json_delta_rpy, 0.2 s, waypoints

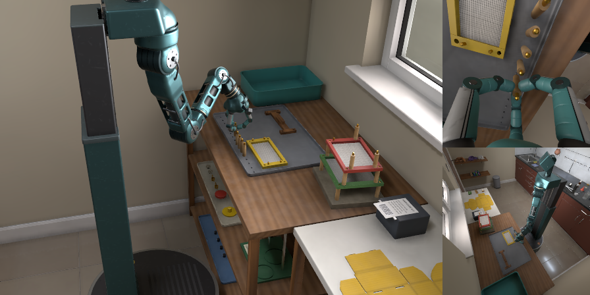R 402 244 58, 0 0 -100, -98 21 0, 9, tips 0 -12 136, 11 7 135, -11 6 136. Base. Camera -92 -1473 1056, 21 83 -52, 97 -24 0

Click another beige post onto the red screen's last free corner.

{"arm": {"position": {"x": 10.5, "y": -10.7, "z": 38.9}, "rotation": {"roll": 0.0, "pitch": 0.0, "yaw": -0.5}, "grip": 0.04, "thumb": {"thumb_x": 0.0, "thumb_y": 17.7, "thumb_z": -15.5}, "index": {"index_x": -23.0, "index_y": -14.0, "index_z": -23.7}, "middle": {"middle_x": 24.0, "middle_y": -14.0, "middle_z": -23.8}}, "base": {"forward": -0.1, "left": 0.0, "turn_left": 0.0}}
